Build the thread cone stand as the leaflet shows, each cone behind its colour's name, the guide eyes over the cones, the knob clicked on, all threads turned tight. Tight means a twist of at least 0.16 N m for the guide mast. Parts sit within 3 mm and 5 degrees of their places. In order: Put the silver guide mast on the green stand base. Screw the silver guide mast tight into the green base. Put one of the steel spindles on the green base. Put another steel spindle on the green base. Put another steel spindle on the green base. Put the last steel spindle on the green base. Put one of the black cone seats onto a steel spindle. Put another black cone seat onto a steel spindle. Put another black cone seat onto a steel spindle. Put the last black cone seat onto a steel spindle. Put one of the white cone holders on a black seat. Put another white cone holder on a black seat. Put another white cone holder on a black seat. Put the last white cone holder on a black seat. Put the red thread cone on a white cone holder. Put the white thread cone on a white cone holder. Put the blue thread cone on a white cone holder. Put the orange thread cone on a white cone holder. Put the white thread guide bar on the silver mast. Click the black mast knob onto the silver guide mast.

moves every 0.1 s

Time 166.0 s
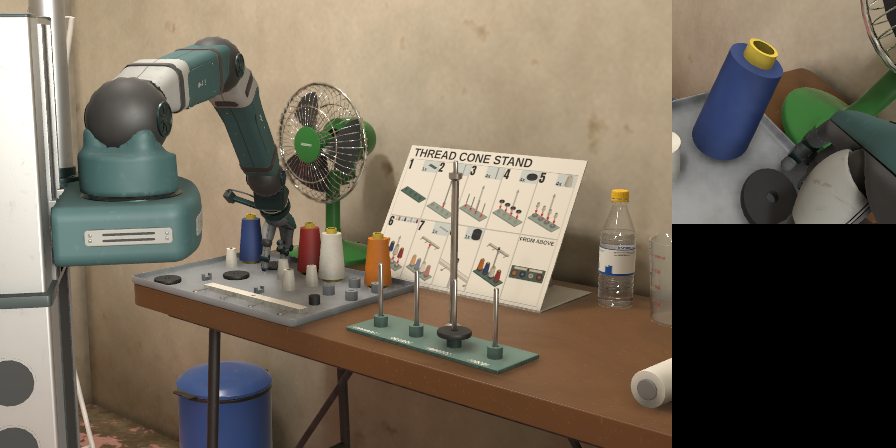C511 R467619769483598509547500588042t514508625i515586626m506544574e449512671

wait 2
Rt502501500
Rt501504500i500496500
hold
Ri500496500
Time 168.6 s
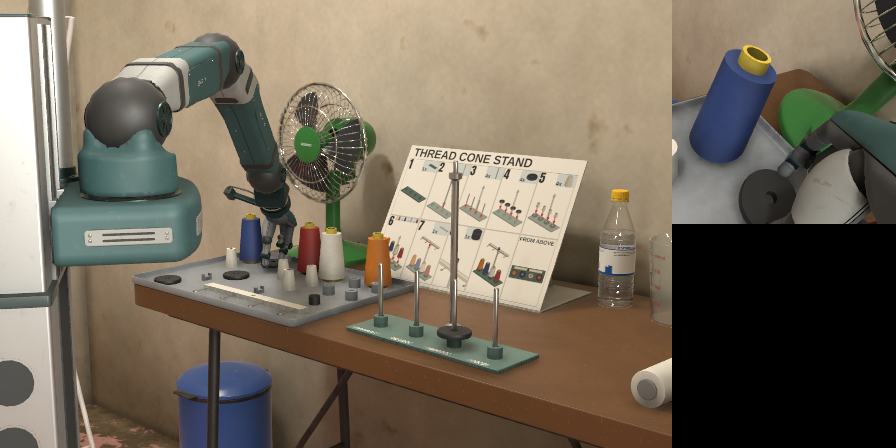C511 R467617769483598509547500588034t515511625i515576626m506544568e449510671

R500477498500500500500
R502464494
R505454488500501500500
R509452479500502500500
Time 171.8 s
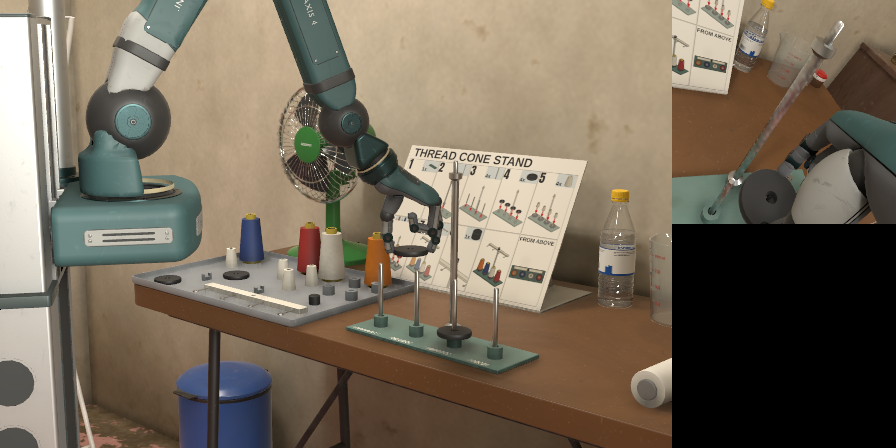C511 R533581628499598519600500505034t515511625i515576626m506544568e465451602

R547497464500511500500
R549498468500510500500
R549499470500509499500
R546503472499507499500t501506499m500500499
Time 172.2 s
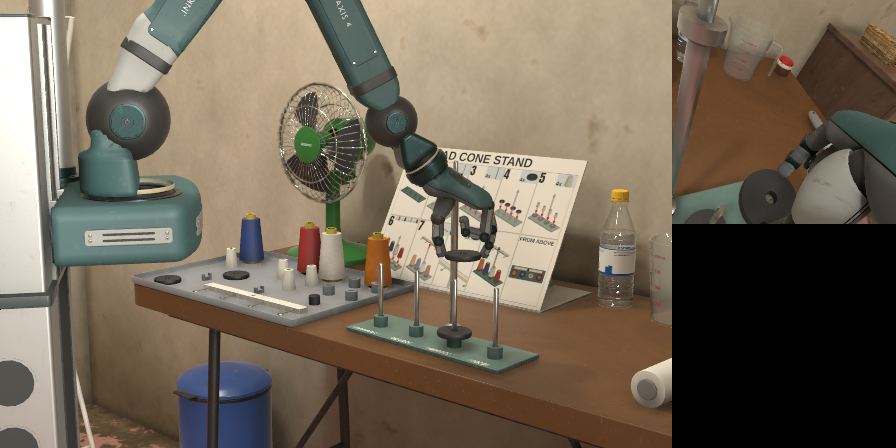C511 R550580617501598519600500492034t515511625i515576626m506544568e473455598

R542510475499506499500
R528519483
R512524492500502500500
R503517497
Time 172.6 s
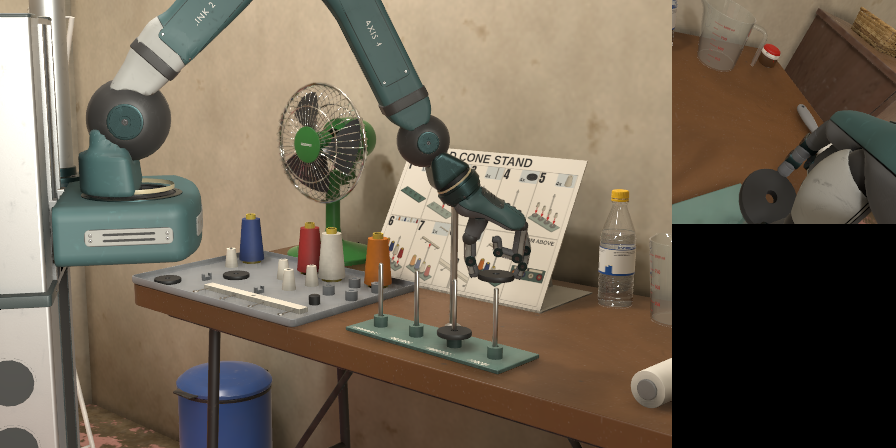C511 R562588611502598519599501486034t515511624i515577626m506544567e483462596

hold
hold
hold
hold
R500504500
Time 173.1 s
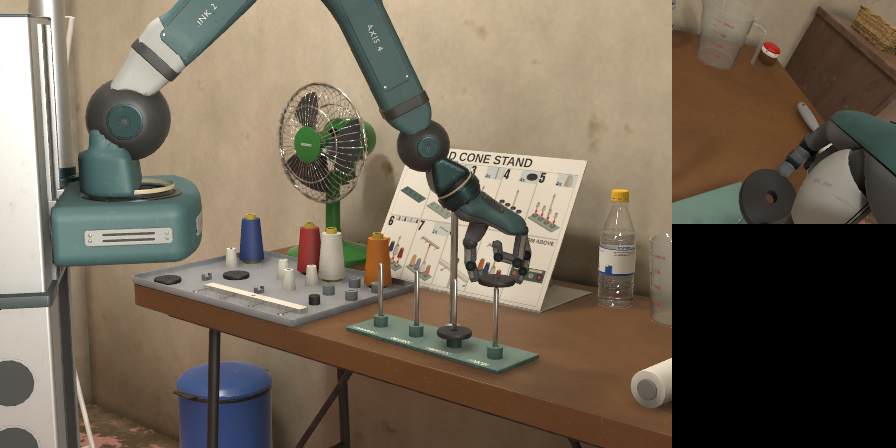C511 R562588611502598519599500486034t515511624i515577626m506544567e485463596

R500508501
R500511501
R500513500
R500521500
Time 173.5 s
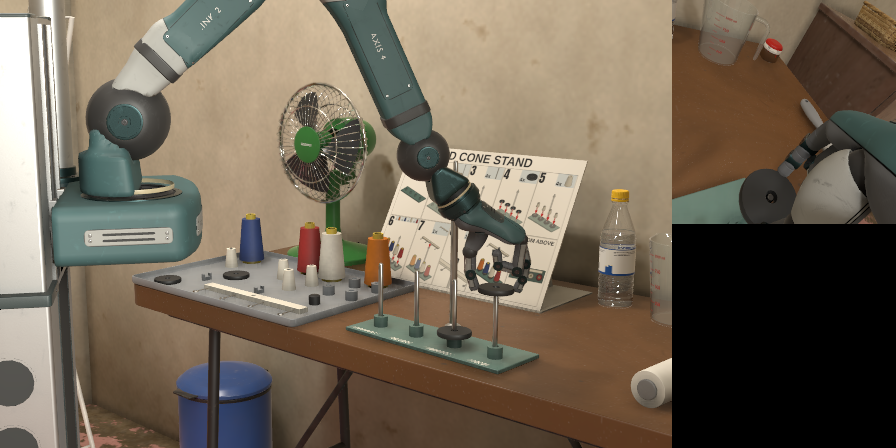C511 R562592611502598519599500486034t515511624i515577626m506544567e487465596

R500530500
R501537500
R500538500
R500532499
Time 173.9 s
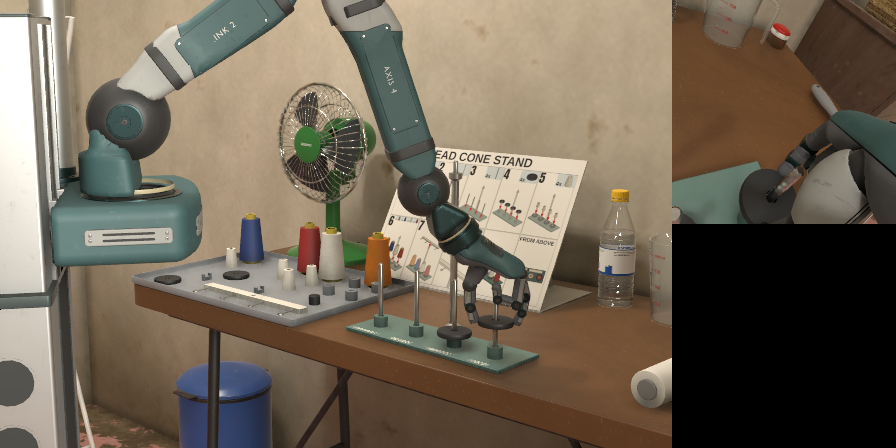C511 R562607611502598519599500486034t515511624i515577626m506544567e496475597

R500524499500500499500
R500513500
hold
hold
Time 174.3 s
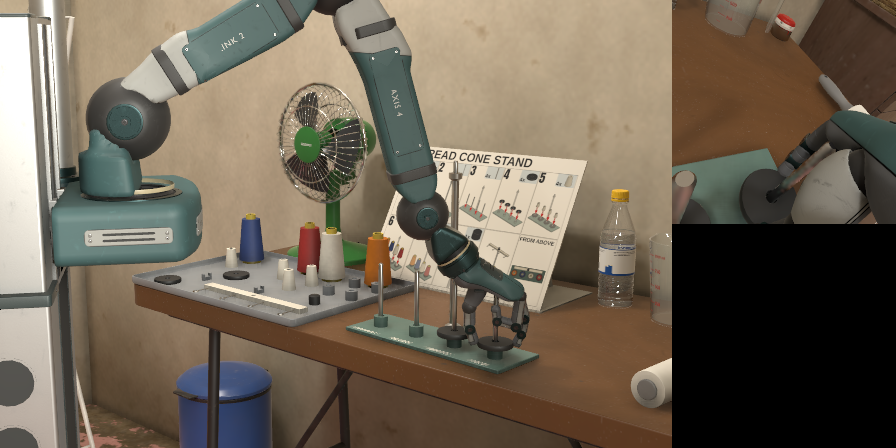C511 R562613611503598519599500486034t515511624i515577626m506544567e500480598

hold
Rt500504500i500496499
Rt500501500i500499500
Rt500499500i500501500
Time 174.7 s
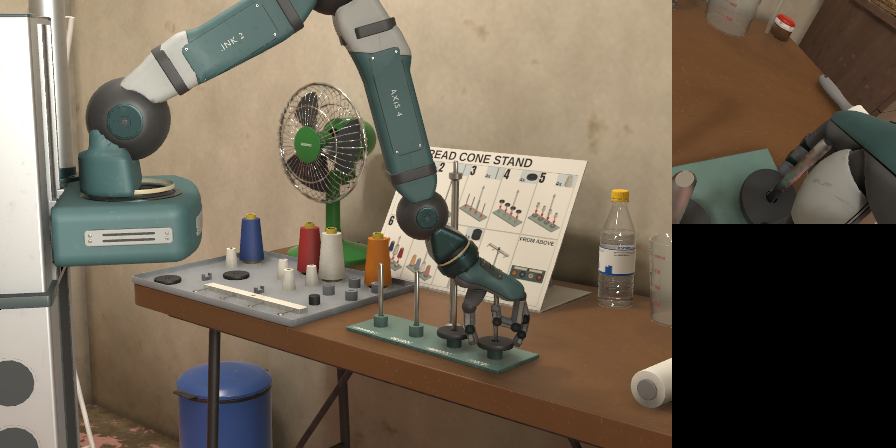C511 R562613611503598519599500486035t515511624i515577626m506544567e500480598

Rt500497500i500503500
Rt500496500i500504500
hold
Rt500501500i500504500m500500503
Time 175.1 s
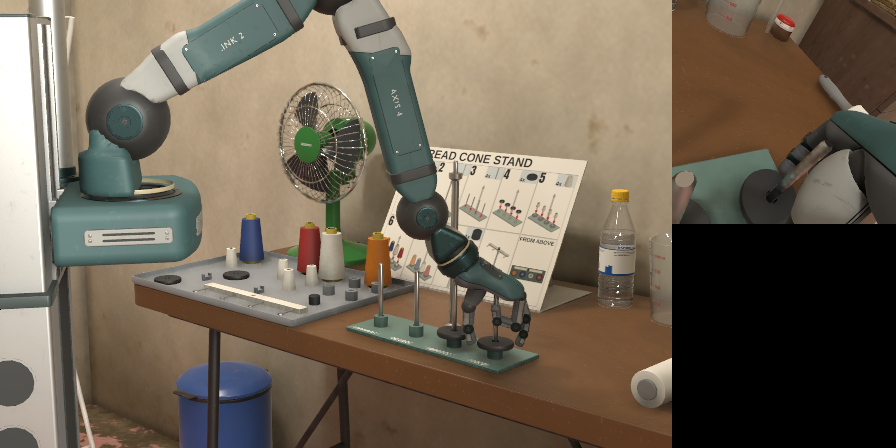C511 R562613611503598519599500486039t515508624i515581626m506544567e500480598

Rt500503500i500502500m500500505
R500498499m500500506
R499488500
R499476500
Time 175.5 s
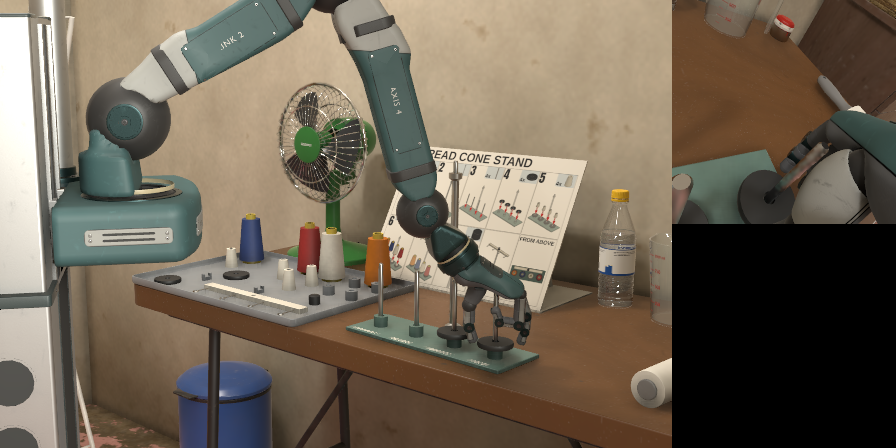C511 R562611611503598519599500486038t515510624i515583626m506544573e499479597

R499465500m500500501
R499460500
R498467501
R497480502
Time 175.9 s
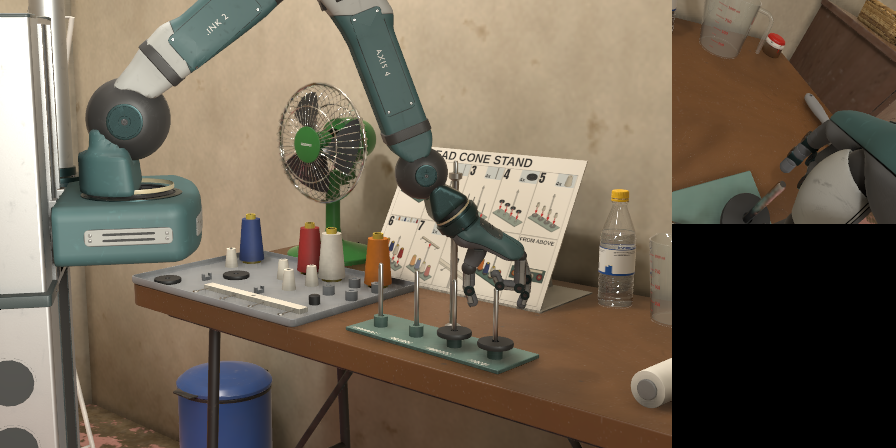C511 R562598611503598519599499486038t515510624i515583626m506544574e490468597

R498491502
hold
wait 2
Ri500501500m500500501
Rt500495501i502507501m499501512
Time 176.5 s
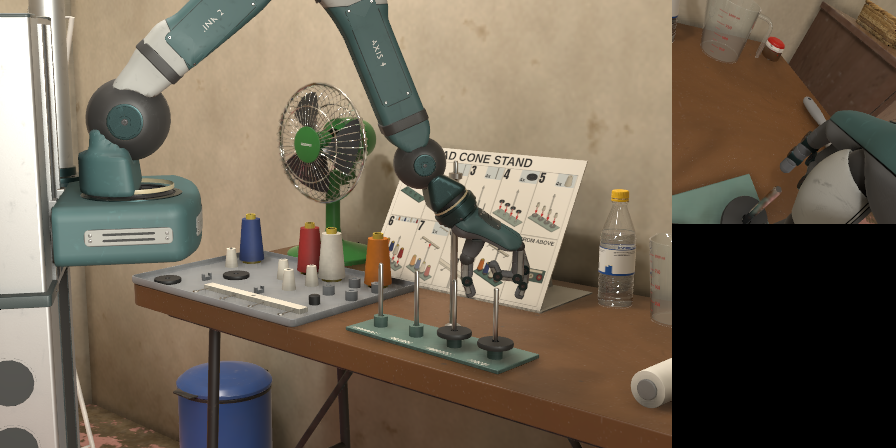C511 R561594611503598519599500487038t515510624i515583626m506544574e488466597

Rt500487501i505513501m498513534
Rt500481500i507518499m499544547
Rt500483498i506513498m501557536
Ri504509498m502545515
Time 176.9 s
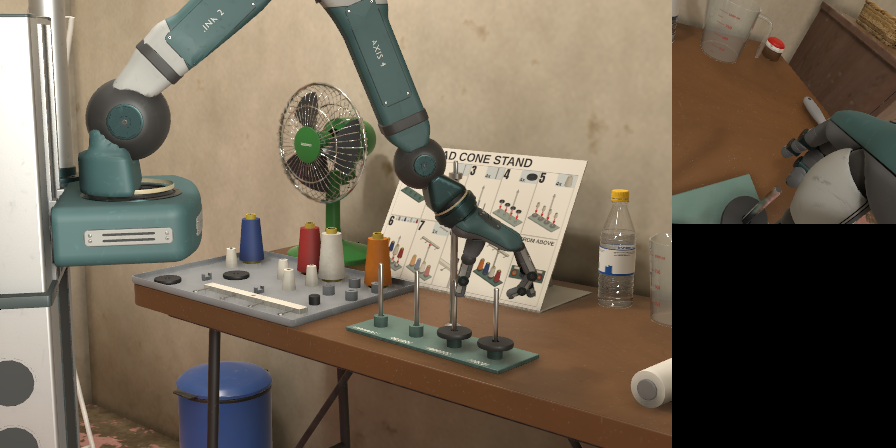C511 R561594611503598519599500487086t515492624i522603625m505582624e488466597

Rm502524501
hold
hold
R497486502500499500500t500511501i500486501m500488500
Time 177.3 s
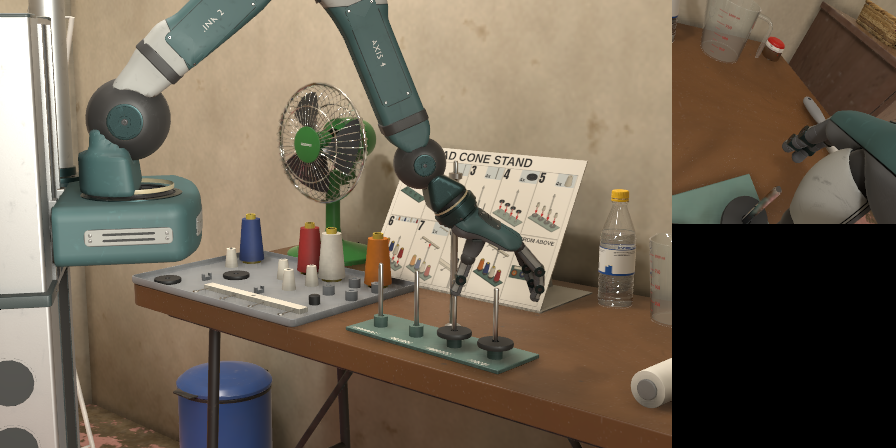C511 R561594611503598519599500487096t515488623i524606624m507606625e488466597

R492472504i500485501m500488500
R478469511500497500500t500514501i500487500m500488500
R464477519500494500500t500509500i500499500
R456489525500492500500i500498500
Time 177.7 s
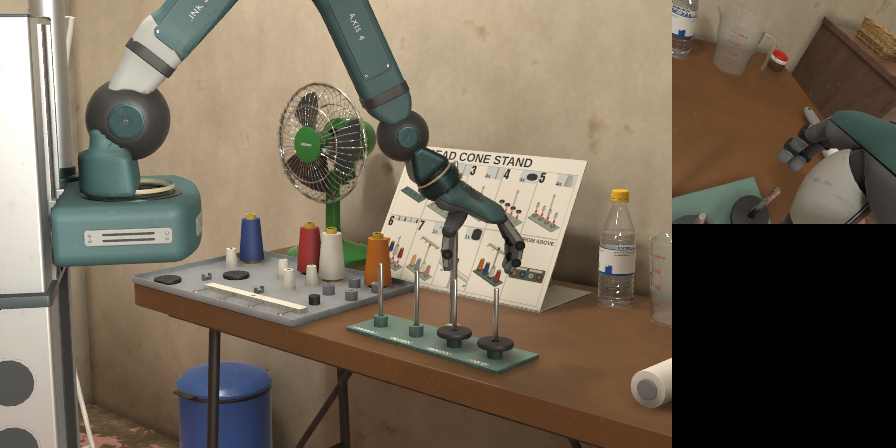C511 R552584615502598519600499491073t515503624i524590625m507591625e477457597

R452499527500492501500t500504500i500495500m500496500
R452504529500490501500t500503500i500495500m500495500
R453504533499488501500t500503500i500499500m500499500
R455504537499487500500t500506500i500499500m500498500
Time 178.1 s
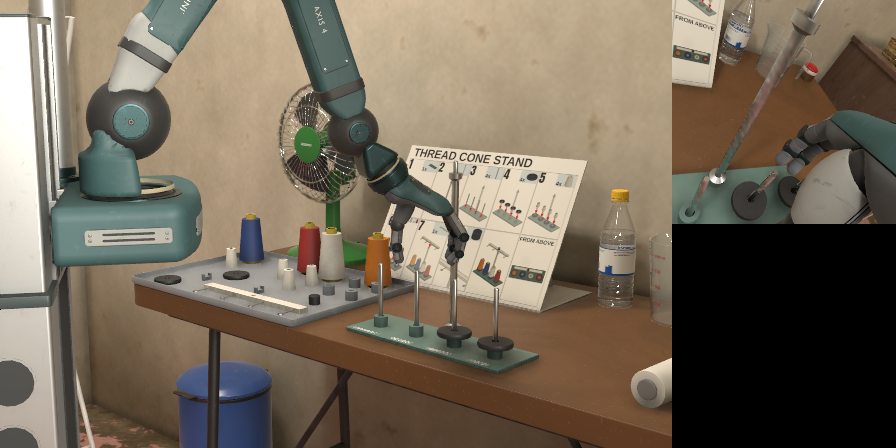C511 R533584627500598518600499505065t515507624i524587625m507587625e469453602

R458504539499485500500t500502500i500498500
R460504543499484500500t500504500i500496500m500496500
R463504546499483500500t500498500i500499500m500499500
R465504548498482500500i500501500
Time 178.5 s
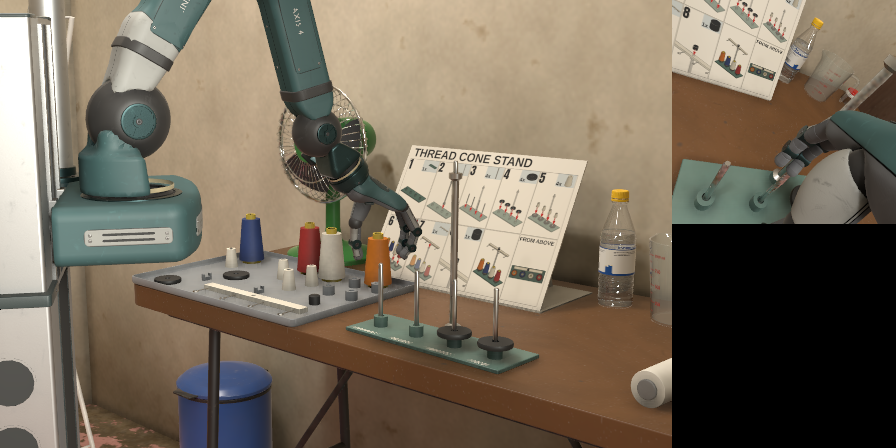C511 R518585640497599516597499524059t515511624i524584625m507585625e464452608

R467504549498481499500
R468503549498481499500
R468503550498481499500
R468504550499481499500
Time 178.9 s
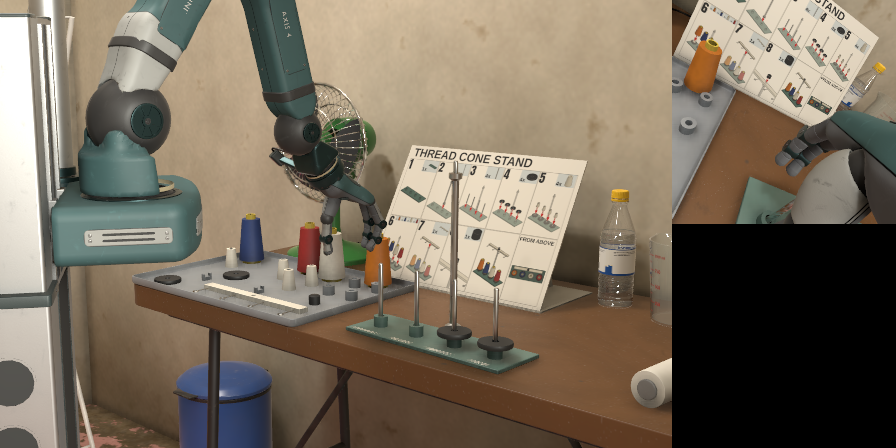C511 R504587661494599511585499552062t515508624i524585625m507585625e461453617

R467504551499482499500
R467503551499482499500
R466504551499482499500
R466504550499482498500
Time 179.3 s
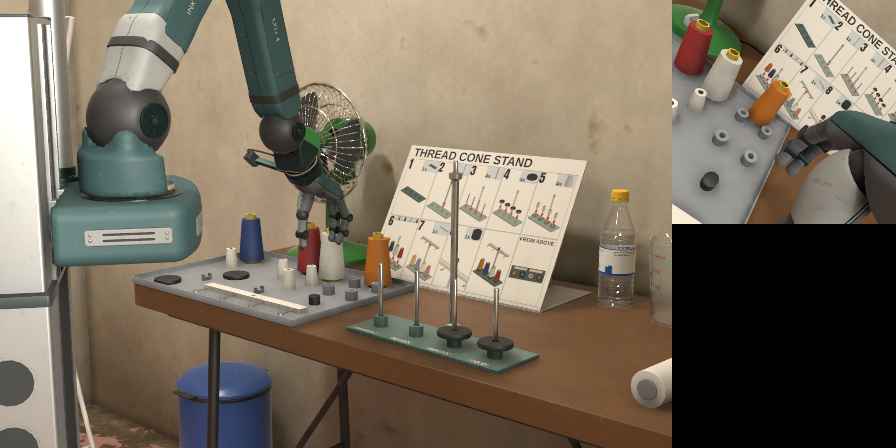C511 R493588678494600507571499570062t515508624i524585625m507585625e457455627

R466504550499483498500
R466503550499484498500
R465503550499484498500
R465504550499485498500
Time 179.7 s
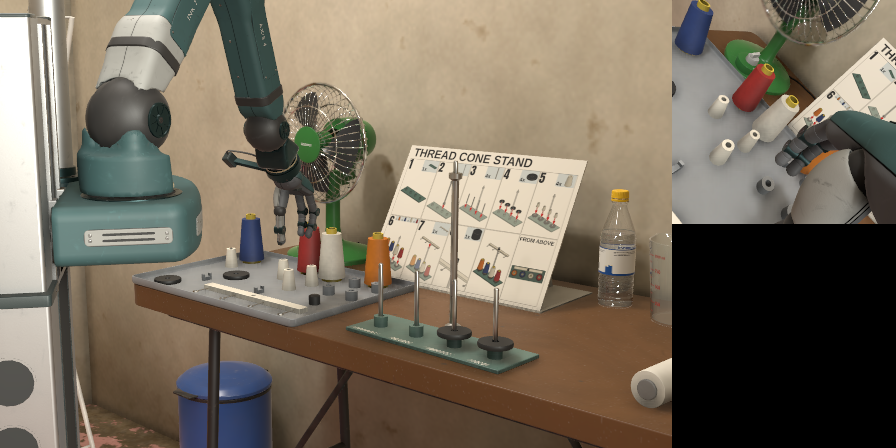C511 R479590700496600503550499587062t515508624i524585625m507585625e452459636

R466504550499486498500
R466504549500486498500
R466503549500486498500
R466503549500487498500
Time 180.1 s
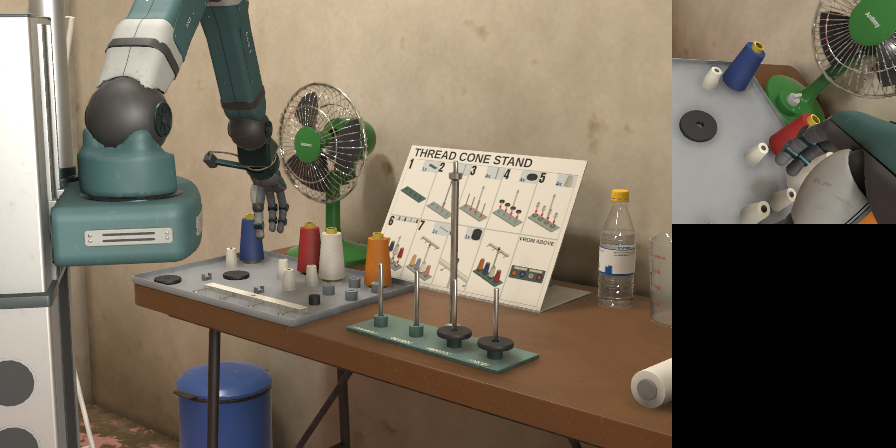C511 R466591720499600501531499595062t515508624i524585625m507585625e446465646

R466504548500488498500
R467506547500488498500
R468509545500489498500
R474519537500491498500
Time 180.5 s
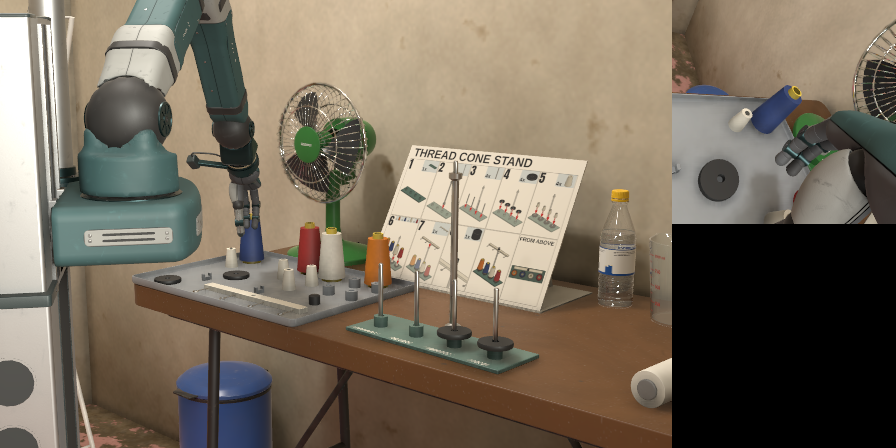C511 R454593737502600500517500599062t515508624i524585625m507585625e441474655

R481529527500494499500
R489534516
R494531507501499500500
R498518501
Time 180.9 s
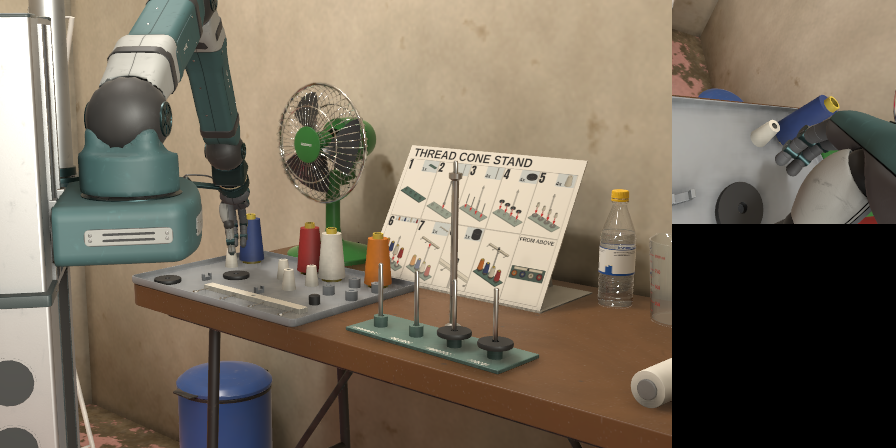C511 R448605747503600499509500600062t515508624i524585625m507585625e439485663

R499506500
hold
hold
R500512500
